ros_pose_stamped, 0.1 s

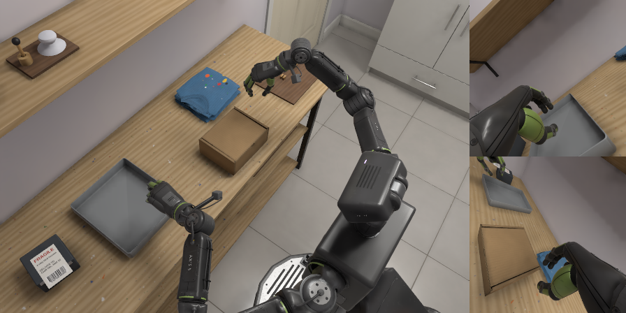R 566 -274 1003, 11 4 -99, 78 62 11, 32, tips 15 23 125, 23 70 125, 7 71 125, -10 41 66, -22 39 60. L 574 233 953, 55 -5 -83, -83 7 -55, 29, tips 15 -24 124, 24 -69 126, 6 -69 126, -10 -40 66, -21 -39 59. Base. Camera 57 583 2015, 33 -47 -82, -80 -60 3
right_pose: {position: {x: 0.5657, y: -0.2745, z: 1.0029}, orientation: {x: 0.435, y: 0.899, z: 0.041, w: 0.041}}
right_gripper: {position: 0.0324}
right_thumb: {thumb_x: 0.0149, thumb_y: 0.0231, thumb_z: 0.1249}
right_index: {index_x: 0.0235, index_y: 0.0703, index_z: 0.1252}
right_middle: {middle_x: 0.0068, middle_y: 0.0708, middle_z: 0.1255}
right_ring: {ring_x: -0.0096, ring_y: 0.0406, ring_z: 0.0657}
right_little: {little_x: -0.0216, little_y: 0.0394, little_z: 0.0596}
left_pose: {position: {x: 0.5741, y: 0.2329, z: 0.9525}, orientation: {x: -0.647, y: 0.705, z: -0.213, w: 0.196}}
left_gripper: {position: 0.0294}
left_thumb: {thumb_x: 0.0150, thumb_y: -0.0245, thumb_z: 0.1242}
left_index: {index_x: 0.0242, index_y: -0.0687, index_z: 0.1255}
left_middle: {middle_x: 0.0064, middle_y: -0.0690, middle_z: 0.1256}
left_ring: {ring_x: -0.0098, ring_y: -0.0401, ring_z: 0.0659}
left_little: {little_x: -0.0214, little_y: -0.0390, little_z: 0.0593}
base: {forward: 0.0000, left: 0.0000, turn_left: 0.000}

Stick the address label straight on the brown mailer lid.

right_pose: {position: {x: 0.5758, y: -0.2752, z: 0.9997}, orientation: {x: 0.372, y: 0.928, z: 0.021, w: 0.021}}
right_gripper: {position: 0.0320}
right_thumb: {thumb_x: 0.0152, thumb_y: 0.0232, thumb_z: 0.1244}
right_index: {index_x: 0.0235, index_y: 0.0702, index_z: 0.1257}
right_middle: {middle_x: 0.0068, middle_y: 0.0707, middle_z: 0.1255}
right_ring: {ring_x: -0.0097, ring_y: 0.0407, ring_z: 0.0654}
right_little: {little_x: -0.0214, little_y: 0.0394, little_z: 0.0597}
left_pose: {position: {x: 0.5829, y: 0.2833, z: 0.9474}, orientation: {x: -0.641, y: 0.711, z: -0.215, w: 0.194}}
left_gripper: {position: 0.0297}
left_thumb: {thumb_x: 0.0155, thumb_y: -0.0239, thumb_z: 0.1242}
left_index: {index_x: 0.0242, index_y: -0.0688, index_z: 0.1255}
left_middle: {middle_x: 0.0064, middle_y: -0.0690, middle_z: 0.1255}
left_ring: {ring_x: -0.0098, ring_y: -0.0401, ring_z: 0.0665}
left_little: {little_x: -0.0207, little_y: -0.0387, little_z: 0.0594}
base: {forward: -0.0001, left: 0.0002, turn_left: 0.000}
